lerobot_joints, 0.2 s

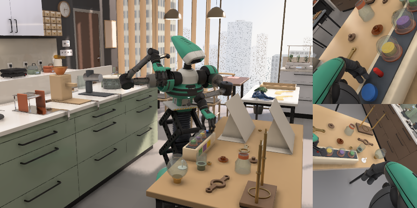R joints 135 96 -81 123 -85 98 -152, 364 -377 1177, -1 0 -100, 100 -1 -1, 64, tips 15 7 124, 24 86 126, 7 86 125, -10 41 66, -22 39 59. L joints 87 -5 -90 69 42 -82 84, 558 -140 879, 1 1 -100, -99 -11 -1, 51, tips 15 -14 124, 24 -79 126, 6 -79 126, -10 -40 64, -22 -39 59. Torso joints 235. Base. Camera 2150 -1234 1470, -89 41 -21, 42 91 0
{"right_j1.pos": 134.8, "right_j2.pos": 95.7, "right_j3.pos": -81.3, "right_j4.pos": 122.9, "right_j5.pos": -85.3, "right_j6.pos": 97.9, "right_j7.pos": -152.1, "right_grip.pos": 66, "right_thumb_x.pos": 15.0, "right_thumb_y.pos": 7.4, "right_thumb_z.pos": 124.3, "right_index_x.pos": 23.9, "right_index_y.pos": 86.0, "right_index_z.pos": 125.6, "right_middle_x.pos": 6.6, "right_middle_y.pos": 86.4, "right_middle_z.pos": 125.3, "right_ring_x.pos": -10.2, "right_ring_y.pos": 40.6, "right_ring_z.pos": 65.8, "right_little_x.pos": -21.6, "right_little_y.pos": 38.8, "right_little_z.pos": 59.5, "left_j1.pos": 87.0, "left_j2.pos": -4.6, "left_j3.pos": -90.5, "left_j4.pos": 69.1, "left_j5.pos": 42.2, "left_j6.pos": -81.8, "left_j7.pos": 84.2, "left_grip.pos": 53, "left_thumb_x.pos": 14.9, "left_thumb_y.pos": -13.6, "left_thumb_z.pos": 124.2, "left_index_x.pos": 24.0, "left_index_y.pos": -79.3, "left_index_z.pos": 125.7, "left_middle_x.pos": 6.3, "left_middle_y.pos": -79.4, "left_middle_z.pos": 125.5, "left_ring_x.pos": -9.9, "left_ring_y.pos": -40.4, "left_ring_z.pos": 63.6, "left_little_x.pos": -21.6, "left_little_y.pos": -39.4, "left_little_z.pos": 58.7, "t1.pos": 234.6, "forward.pos": 0.0, "left.pos": 0.0, "turn_left.pos": 0.0}

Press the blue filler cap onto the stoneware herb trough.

{"right_j1.pos": 134.8, "right_j2.pos": 95.7, "right_j3.pos": -81.2, "right_j4.pos": 122.9, "right_j5.pos": -85.3, "right_j6.pos": 98.0, "right_j7.pos": -152.0, "right_grip.pos": 66, "right_thumb_x.pos": 15.0, "right_thumb_y.pos": 7.1, "right_thumb_z.pos": 124.3, "right_index_x.pos": 23.9, "right_index_y.pos": 86.8, "right_index_z.pos": 125.6, "right_middle_x.pos": 6.6, "right_middle_y.pos": 86.3, "right_middle_z.pos": 125.3, "right_ring_x.pos": -10.3, "right_ring_y.pos": 40.7, "right_ring_z.pos": 65.8, "right_little_x.pos": -21.1, "right_little_y.pos": 39.3, "right_little_z.pos": 59.1, "left_j1.pos": 90.0, "left_j2.pos": -1.6, "left_j3.pos": -89.1, "left_j4.pos": 75.0, "left_j5.pos": 44.7, "left_j6.pos": -84.1, "left_j7.pos": 83.0, "left_grip.pos": 53, "left_thumb_x.pos": 15.2, "left_thumb_y.pos": -13.5, "left_thumb_z.pos": 124.2, "left_index_x.pos": 24.0, "left_index_y.pos": -79.4, "left_index_z.pos": 125.7, "left_middle_x.pos": 6.3, "left_middle_y.pos": -79.4, "left_middle_z.pos": 125.5, "left_ring_x.pos": -9.9, "left_ring_y.pos": -40.4, "left_ring_z.pos": 65.6, "left_little_x.pos": -20.6, "left_little_y.pos": -39.4, "left_little_z.pos": 59.5, "t1.pos": 234.5, "forward.pos": 0.0, "left.pos": 0.0, "turn_left.pos": 0.0}
